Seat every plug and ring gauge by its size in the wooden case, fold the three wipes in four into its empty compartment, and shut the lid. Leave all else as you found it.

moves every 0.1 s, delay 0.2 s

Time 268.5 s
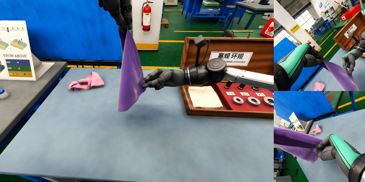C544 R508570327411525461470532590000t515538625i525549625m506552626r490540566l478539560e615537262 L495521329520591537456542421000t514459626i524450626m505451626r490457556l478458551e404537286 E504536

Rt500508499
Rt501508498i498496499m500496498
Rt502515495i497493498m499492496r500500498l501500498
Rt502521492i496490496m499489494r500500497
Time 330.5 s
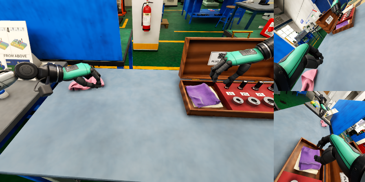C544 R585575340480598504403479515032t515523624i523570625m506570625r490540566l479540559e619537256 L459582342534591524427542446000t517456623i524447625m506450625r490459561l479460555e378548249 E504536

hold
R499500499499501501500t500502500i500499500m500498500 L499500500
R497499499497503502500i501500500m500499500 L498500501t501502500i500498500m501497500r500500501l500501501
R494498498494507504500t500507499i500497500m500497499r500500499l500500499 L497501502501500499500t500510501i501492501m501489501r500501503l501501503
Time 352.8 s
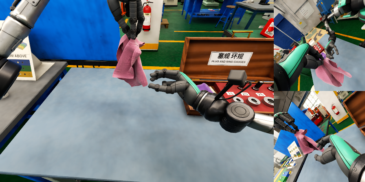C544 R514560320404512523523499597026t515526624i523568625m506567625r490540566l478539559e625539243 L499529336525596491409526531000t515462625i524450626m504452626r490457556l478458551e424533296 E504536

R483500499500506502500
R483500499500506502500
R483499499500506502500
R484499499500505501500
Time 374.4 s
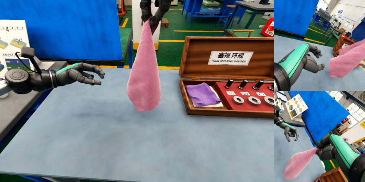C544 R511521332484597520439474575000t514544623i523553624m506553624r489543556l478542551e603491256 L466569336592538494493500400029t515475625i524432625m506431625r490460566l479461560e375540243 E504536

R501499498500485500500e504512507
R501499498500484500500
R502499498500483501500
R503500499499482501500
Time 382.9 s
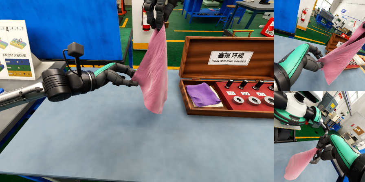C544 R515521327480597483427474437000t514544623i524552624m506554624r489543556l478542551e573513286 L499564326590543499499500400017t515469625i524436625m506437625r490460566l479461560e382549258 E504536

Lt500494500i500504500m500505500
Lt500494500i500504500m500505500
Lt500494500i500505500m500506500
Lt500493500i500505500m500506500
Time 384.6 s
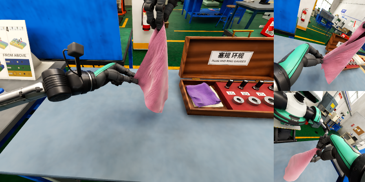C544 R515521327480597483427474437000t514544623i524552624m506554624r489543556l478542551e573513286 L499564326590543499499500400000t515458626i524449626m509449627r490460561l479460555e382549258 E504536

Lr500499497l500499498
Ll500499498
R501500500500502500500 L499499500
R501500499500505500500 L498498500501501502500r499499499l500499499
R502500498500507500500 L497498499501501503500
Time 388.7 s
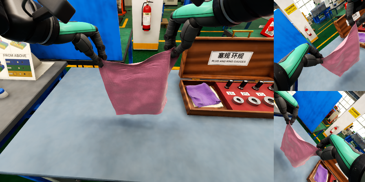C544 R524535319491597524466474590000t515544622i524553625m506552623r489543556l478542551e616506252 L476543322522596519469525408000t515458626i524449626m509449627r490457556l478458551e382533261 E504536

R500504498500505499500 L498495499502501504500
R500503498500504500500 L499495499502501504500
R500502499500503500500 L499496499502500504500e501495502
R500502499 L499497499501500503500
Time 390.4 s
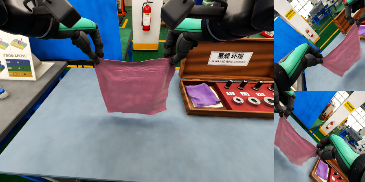C544 R525541320494597525477474594000t516544622i524553625m506552623r489543556l478542551e614506254 L474542323510597524463525411000t515458626i524449626m509449627r490457556l478458551e384531264 E504536

R502514519e498503505 L501514519
R502513519 L502514520
R501513519 L501514520
R501515519501500500500 L501515519
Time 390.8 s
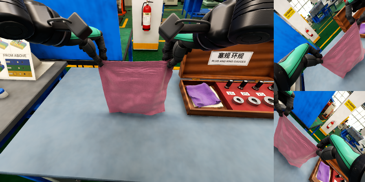C544 R526548327493597525477474594000t516544622i524553625m506552623r489543556l478542551e613508257 L474548330510597523463525411000t515458626i524449626m509449627r490457556l478458551e384534265 E504536

R501516519 L501515518
R502515519 L501516518501500500500
R502515518501500501500 L501515518
R501516518 L501516517502500499500
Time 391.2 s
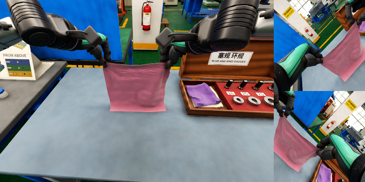C544 R526555335494597525476474594000t516544622i524553625m506552623r489543556l478542551e612511261 L474555339510597523463525411000t515458626i524449626m509449627r490457556l478458551e387537268 E504536

R501516518502500500500e495504508 L501516517e503504503
R501516518 L501516518e504503505
R501516518 L501515518
R501516518501500501500 L501516518501500500500
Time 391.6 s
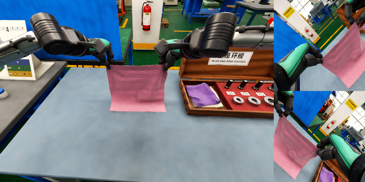C544 R527562343493596527476473593000t516544622i524553625m506552623r489543556l478542551e610514264 L475562347510596525463527411000t515458626i524449626m509449627r490457556l478458551e388540270 E504536

R501514519 L502515519
R502514519 L502514519502500499500
R502510520502500500500 L501511520
R501507521 L501507522502499499500
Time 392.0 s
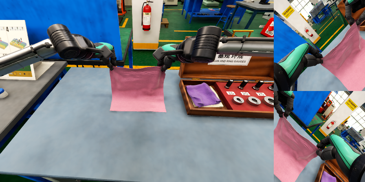C544 R527569351493596528476471593000t516544622i524553625m506552623r489543556l478542551e607517268 L476569355511596526463528411000t515458626i524449626m509449627r490457556l478458551e391542273 E504536

R501505523502501501500e492502508 L501504523
R501504524503501501500e491501508 L501504523502500500500
R502503523503500501500 L502504522503500499500
R502502521 L502503521503500499500
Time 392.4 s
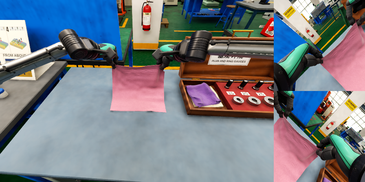C544 R528572361492595530477469592000t516544622i524553625m506552623r489543556l478542551e604519272 L476572365512595528464530412000t515458626i524449626m509449627r490457556l478458551e395545277 E504536

R501502516502500500500 L501503515
R500501510 L500501510
R501500504 L499500505
L500499501501500500500
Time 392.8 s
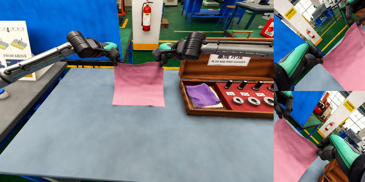C544 R529574370492594532477467591000t516544622i524553625m506552623r489543556l478542551e600521275 L477575374512594531464533413000t515458626i524449626m508449627r490457556l478458551e399546280 E504536

hold
hold
R500500500
hold
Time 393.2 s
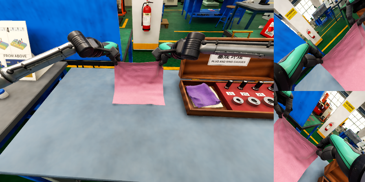C544 R529575372492594533477466591000t516544622i524553625m506552623r489543556l478542551e600522276 L477575375512594531464534413000t515458626i524449626m508449627r490457556l478458551e400546281 E504536

hold
R500501498501500501500 L500501498
R500504497 L500504496501500499500
R500509494502500501500 L501508493503500498500
R500512492503501501500 L500511491504500498500
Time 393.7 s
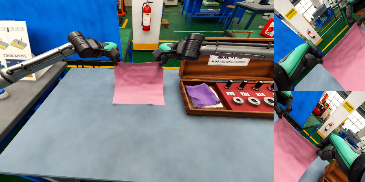C544 R529575371491594534477465591000t516544622i524553625m506552623r489543556l478542551e600522276 L477575375512594532464534413000t515458626i524449626m508449627r490457556l478458551e399546281 E504536

R501514490504501501500 L500514489504500499500
R500515489504500501500 L500514488504500498500
R500514488504500501500 L500514488503500498500
R500512488504500501500 L500513488503500499500
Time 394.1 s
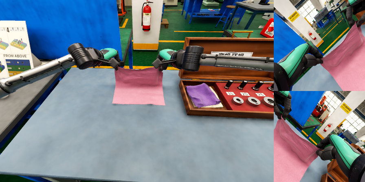C544 R529581368490592538478461589000t516544622i524553625m506552623r489543556l478542551e603526274 L477580371515592537465540415000t515458626i524449626m508449627r490457556l478458551e397550277 E504536

R500512488503500501500e506508495 L499512487503500499500
R500512487503500501500 L499511486503500499500
R500511486503500500500 L499511486503500499500
R500511486503500500500 L500511487503500499500
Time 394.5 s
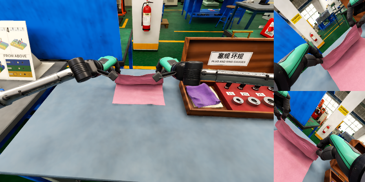C544 R529586363489590543479456587000t515544622i524553625m506552623r489543556l478542551e606532272 L477586365517590541466544417000t515458626i524449625m508449627r490457556l478458551e393553273 E504536

R500510487503500501500 L500511487503500499500e494504491
R500511488503500501500 L500511487503500499500
R499511488503500501500 L500510488503500499500
R499509489 L499509489502500499500
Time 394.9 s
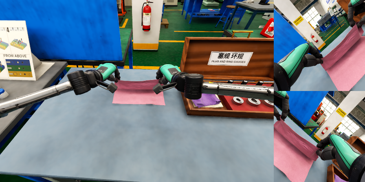C544 R529591357488587547479451585000t515544622i524553625m506552623r489543556l478542551e609536269 L477591360518587545467549419000t515458626i524449625m508449627r490457556l478458551e391556268 E504536

R500508490502500500500 L499509490501500499500
R499508490 L499509490501500499500
R499509491501500501500 L499509490501500500500
R499509491501500501500 L500508490501500500500
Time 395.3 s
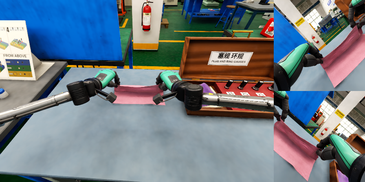C544 R528595352488586550479448583000t515544622i524553625m506552623r489543556l478542551e610540267 L477595355520586547468551420000t515458626i524449625m508450627r490457556l478458551e389558265 E504536

R500508490 L500508490502500499500
R500508490501500500500e501503498 L499508490
R499508491502500500500 L499508491501500500500
R499507492 L499507492501500500500
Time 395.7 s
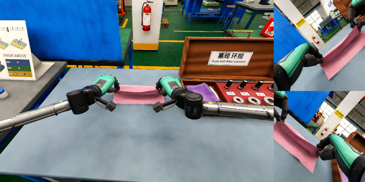C544 R528598348487585551480447582000t515544622i524553625m506552623r489543556l478542551e611543265 L476598351521585549469553422000t515458626i524449625m508450627r490457556l478458551e388560261 E504536

R500506494501500500500 L500506494
R500503496 L500504496501500500500
hold
R500500499 L500500499
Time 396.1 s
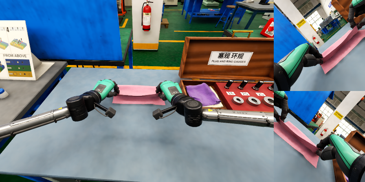C544 R528601345487584553480445581000t515544622i524553625m506552623r489543556l478542551e612545265 L476601348521584550469554422000t515458626i524450625m508450627r490457556l478458551e387561259 E504536

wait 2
R500500499 L500500499
L500500498
R500500498 L499500496
R501500497 L499500496
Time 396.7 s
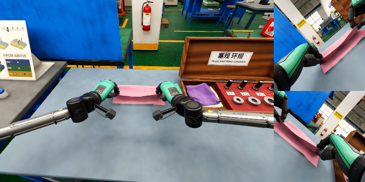C544 R528601345487584553480445581000t515544622i524553625m506552623r489543556l478542551e612545264 L476601347521584551469555422000t515458626i524450625m508450627r490457556l478458551e387561258 E504536

R501501497 L499500497499500500500
L500500497
hold
R500499500
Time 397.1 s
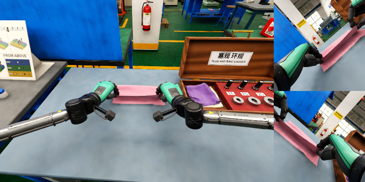C544 R528602344487584553480445581000t515544622i524553625m506552623r489543556l478542551e612546264 L476602346521584550469554422000t515458626i524449625m508450627r490457556l478458551e386561258 E504536

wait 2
R500500499
R500500498 L500499499
R500499497 L499499497
R500499496 L499500496
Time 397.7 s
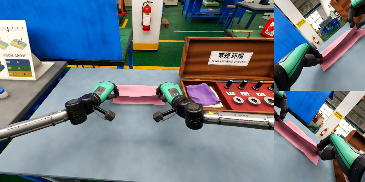C544 R528602344487584553480445581000t515544622i524553625m506552623r489543556l478542551e612546264 L476602345521584550469554422000t515458626i524449625m508450627r490457556l478458551e386561257 E504536

R500499497 L500500497
R500499498 L500500498
L499500499501500501500
hold
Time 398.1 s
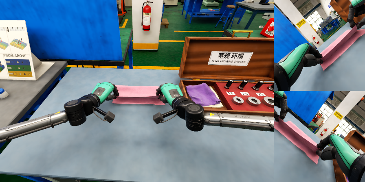C544 R528602342487584553480445581000t515544622i524553625m506552623r489543556l478542551e613546263 L476602344521584550469554422000t515458626i524449625m508450627r490457556l478458551e386561257 E504536

L500500500500500500500
R500500499
Rm500496499 L500499500t502477491m497511494r499500500
Rt501504498i499499499m500501500r500499502l500499501 Lt501486495i499502498m498504496r499501502l500501501
Rt500491501i499508501m500510502r501498506l500499503 Lt501503498i500489501m498492498r500501503l500501503
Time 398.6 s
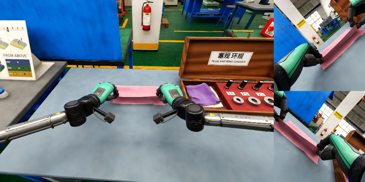C544 R528602342487584553480445581000t515544622i524553625m506552623r489543556l478542551e613546263 L476602344520584550468554422000t515458626i524449625m508450627r490457556l478458551e386561257 E504536

Rt499483502i500514501m500516502r501497507l501497506 Lt500515499i501485501m499483500r500502508l501502507
Rt499482502i500514501m500514502r500499507l501498507 Lt500519499i500484500m499483500r500501505l501501504
Ri500508500 Li500491499m499489500
Rt500496500r500500502 Lt500506500m499497500r500500502l500500502
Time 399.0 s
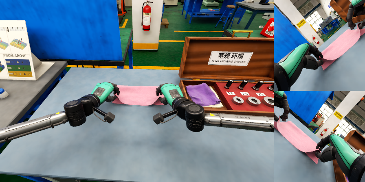C544 R528602342487584553480445581016t515532624i524563625m506564625r490540562l478539556e613546263 L476602344520584551468554422013t515466625i524438626m507437625r490459562l479460556e386561257 E504536

Rr500500501 Lt500501500
Rr500500501 Lr500500502
Lr500500502l500500501
hold
hold
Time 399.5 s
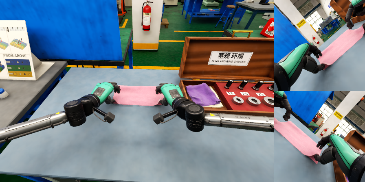C544 R528602342487584553480445581028t515525624i523568625m506569626r490540566l479539559e613546263 L476602344520584551468554422029t515475624i524431625m506431625r490459565l478460559e386561257 E504536

R500500498 L500500498
R501499496 L499500496
R502499493 L498499493
R503499490 L497499490
R504500488 L497499488
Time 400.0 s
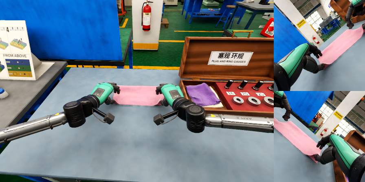C544 R528601341487584553480445581028t515525624i523568625m506569626r490540566l479539559e613546262 L475602343520584550468554422029t515475624i524431625m506431625r490459566l478460559e385561256 E504536

R504500487 L497499487
R503498487499499500500e506495493 L496498488
R503495489498499500500 L494496489499499500500
R502490492497497499500 L491491491498499501500
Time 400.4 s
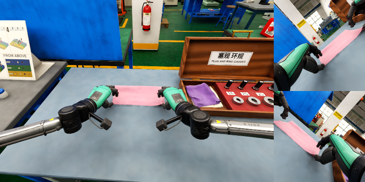C544 R530601335487584553480446581028t515525624i523568625m506569626r490540566l479539559e615546259 L474601338520584551468554422029t515475624i524431625m506431625r490459566l478460559e383559253 E504536

R502485493495495498500 L490487492497500501500
R502480495494495498500 L489484493497500501500
R502478496493494498500 L488483493497500501500
R501479498493492497500 L487483494497500501500
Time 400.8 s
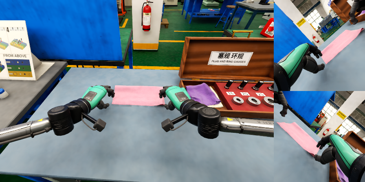C544 R531596332486587547475451583028t515525624i523568625m506569626r490540566l479539559e618542256 L470597334519586548468552420029t515475624i524431625m506431625r490459566l478460559e380554250 E504536

R499480500493490497500 L487483494497500501500
R498482505494489496500e501476500 L486482495496501501500
R497484508494487496500 L485480497496501502500
R496485509493485496500 L484480498496501502500
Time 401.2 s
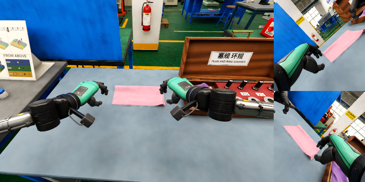C544 R531588331484592536462460584028t515525624i523568625m506569626r490540566l479539559e621534253 L464590331518588544468548418029t515475624i524431625m506431625r490459566l478460559e376545245 E504536

R495484509493485496500 L483480498496501502500
R496484510494485495500 L482479499496501502500
R496485510494485495500 L482479499495501502500
R496485510494486496500e488485511 L483480499495501501500
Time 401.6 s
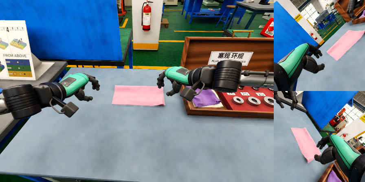C544 R529581335484596524442471576028t515525624i523568625m506569626r490540566l479539559e618522256 L457581330515591539465542416029t515475624i524431625m506431625r490459566l478460559e374536239 E504536

R495485508494487497500e490496511 L485481498496501501500
R496489505495489498500 L489486498497501501500
R497493503497492498500 L494491499498501501500
L497495500
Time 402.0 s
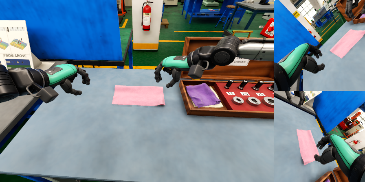C544 R527575339486598513427480565028t515525624i523568625m506569626r490540566l479539559e613514261 L450573329514593533463536414029t515475624i524431625m506431625r490459566l478460559e373529233 E504536

R499499500
hold
hold
hold
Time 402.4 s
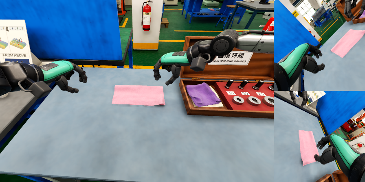C544 R527573339486598511423483562028t515525624i523568625m506569626r490540566l479539559e612515262 L449571329514594532462535414029t515475624i524431625m506431625r490459566l478460559e373528232 E504536

hold
R498502501500498500500t500494500i500506500m500505499
R494503504499495499500t500489500i500511500m500511499
R488506508499491498500t500484500i500515500m500515500
R483510512499488497500t500484500i500515500m500515500
R480512513498486496500m500510500
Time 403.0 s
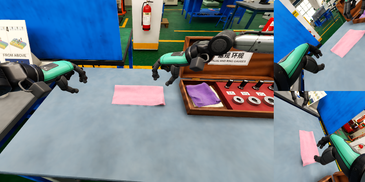C544 R526574340487599510421483559039t515520624i524574625m506574625r490540566l479539559e610516264 L449571329514594532462534414029t515475624i524431625m506431625r490459566l478460559e373528232 E504536

R479512514498485496500
R479511514498484497500e471512525
R480511513498485497500
R481512511499487497500
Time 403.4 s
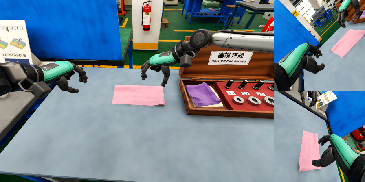C544 R518579345491599505410490543069t515505624i524589625m506589625r490540566l479539559e601521274 L449571329514594532462534414029t515475624i524431625m506431625r490459566l478460559e373528232 E504536

R484515509500489497500
R488515507500491498500
R491516506500493498500
R491517505500494498500
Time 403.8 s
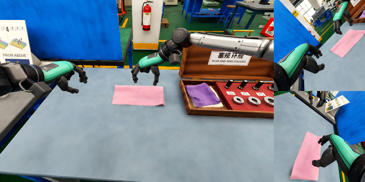C544 R510585350495600501403495524070t515504624i524589625m506589625r490540566l479539559e589527283 L449571329514594532462534414029t515475624i524431625m506431625r490459566l478460559e373528232 E504536

R491517504500494498500
R492516504500494498500
R493515504500495499500
R494511503500496499500
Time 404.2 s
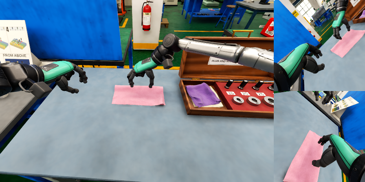C544 R506593353498600500401498513070t515504624i524589625m506589625r490540566l479539559e581532287 L449571329514594532462534414029t515475624i524431625m506431625r490459566l478460559e373528232 E504536

R496506502
R498503501500499500500
hold
hold
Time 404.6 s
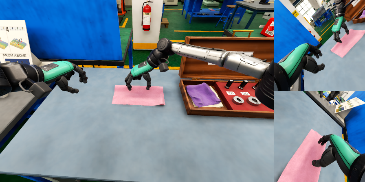C544 R503598354500600499400500507070t515504624i524589625m506589625r490540566l479539559e575536289 L449571329514594532462534414029t515475624i524431625m506431625r490459566l478460559e373528232 E504536

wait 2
R500500500
R500502500
R501505500e499498500
R501507500501500499500e499499500
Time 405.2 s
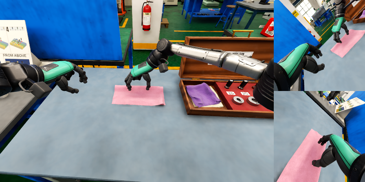C544 R503598354500600499400500507070t515504624i524589625m506589625r490540566l479539559e575536289 L449571329514594532462534414029t515475624i524431625m506431625r490459566l478460559e373528232 E504536

R501508500e499503500
R500510500e499505500
R501509501
R501508500
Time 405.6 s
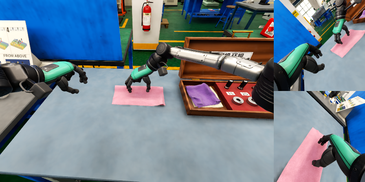C544 R504602354500600500400500507070t515504624i524589625m506589625r490540566l479539559e574537289 L449572329514594532462534414029t515475624i524431625m506431625r490459566l478460559e373528232 E504536

R500506500
R500506500
R500505500
R500504500
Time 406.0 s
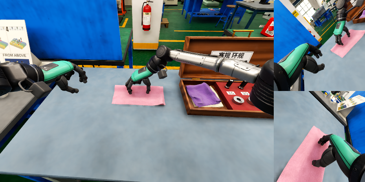C544 R504605354500600500400500507070t515504624i524589625m506589625r490540566l479539559e574538289 L449571329514594532462534414029t515475624i524431625m506431625r490459566l478460559e373528232 E504536

R500503500
hold
R500502499
hold
R501502500m500501501
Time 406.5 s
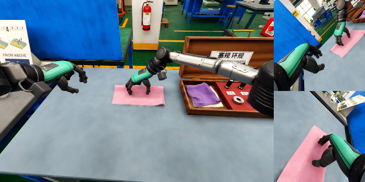C544 R504606355500600500400500507070t515504624i524589625m506589625r490540566l479539559e573539289 L449571329514594532462535414029t515475624i524431625m506431625r490459566l478460559e373528232 E504536

hold
Rt500504500i500497500m500497501
Rt500506500i500495500m500495500
Ri500495500
Rt500505500i500495500m500495500
Rt500505500i500495500m500495500
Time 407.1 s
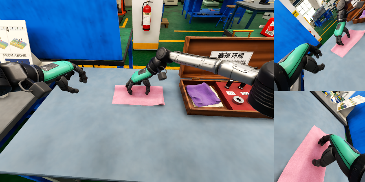C544 R504606355500600501400500507063t515508624i524585625m506586625r490540566l479539559e573539289 L449571329514594532462534414029t515475624i524431625m506431625r490459566l478460559e373528232 E504536

Rt500505500i500495500m500495500
Rt500505500i500495500m500495500
Rt500505500i500495500m500495500
Ri500495500m500495500
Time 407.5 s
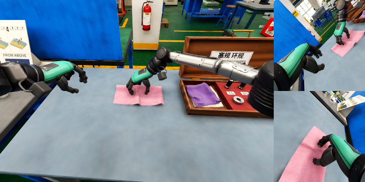C544 R504606355500600501400500507054t515512624i524580625m506581625r490540566l479539559e573539289 L449571329514594532462535414029t515475624i524431625m506431625r490459566l478460559e373528232 E504536

Rt500504500i500495500m500495500
Rt500504500i500495500m500496500
Rt500504500i500495500m500496500
Rt500504500i500495500m500496500
